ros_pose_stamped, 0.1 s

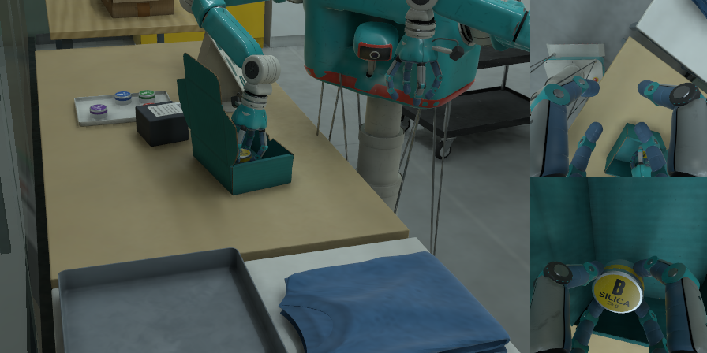R 461 -117 867, 22 -9 -97, -35 92 -16, 45, tips 0 -29 123, 29 0 123, 0 29 123, -29 0 123. L 355 260 1090, 2 1 -100, 71 70 2, 56, tips 0 35 123, 35 0 123, 0 -35 123, -35 0 123. Base. Camera 1691 944 1629, -70 -56 -45, -63 77 2
right_pose: {position: {x: 0.4614, y: -0.1173, z: 0.8675}, orientation: {x: -0.186, y: 0.975, z: -0.063, w: 0.101}}
right_gripper: {position: 0.0446}
right_thumb: {thumb_x: 0.0000, thumb_y: -0.0287, thumb_z: 0.1226}
right_index: {index_x: 0.0288, index_y: 0.0000, index_z: 0.1231}
right_middle: {middle_x: 0.0000, middle_y: 0.0293, middle_z: 0.1231}
right_ring: {ring_x: -0.0291, ring_y: 0.0000, ring_z: 0.1229}
left_pose: {position: {x: 0.3551, y: 0.2599, z: 1.0904}, orientation: {x: 0.384, y: 0.923, z: 0.006, w: 0.006}}
left_gripper: {position: 0.0558}
left_thumb: {thumb_x: 0.0000, thumb_y: 0.0346, thumb_z: 0.1231}
left_index: {index_x: 0.0345, index_y: 0.0000, index_z: 0.1230}
left_middle: {middle_x: 0.0000, middle_y: -0.0345, middle_z: 0.1234}
left_ring: {ring_x: -0.0346, ring_y: 0.0000, ring_z: 0.1233}
base: {forward: 0.0000, left: 0.0000, turn_left: 0.000}

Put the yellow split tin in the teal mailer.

right_pose: {position: {x: 0.4626, y: -0.1188, z: 0.8391}, orientation: {x: -0.187, y: 0.975, z: -0.063, w: 0.103}}
right_gripper: {position: 0.0300}
right_thumb: {thumb_x: 0.0000, thumb_y: -0.0165, thumb_z: 0.1181}
right_index: {index_x: 0.0096, index_y: 0.0000, index_z: 0.1152}
right_middle: {middle_x: 0.0000, middle_y: 0.0098, middle_z: 0.1151}
right_ring: {ring_x: -0.0096, ring_y: 0.0000, ring_z: 0.1153}
left_pose: {position: {x: 0.3550, y: 0.2602, z: 1.0905}, orientation: {x: 0.384, y: 0.923, z: 0.006, w: 0.006}}
left_gripper: {position: 0.0557}
left_thumb: {thumb_x: 0.0000, thumb_y: 0.0352, thumb_z: 0.1238}
left_index: {index_x: 0.0345, index_y: 0.0000, index_z: 0.1228}
left_middle: {middle_x: 0.0000, middle_y: -0.0351, middle_z: 0.1234}
left_ring: {ring_x: -0.0340, ring_y: 0.0000, ring_z: 0.1232}
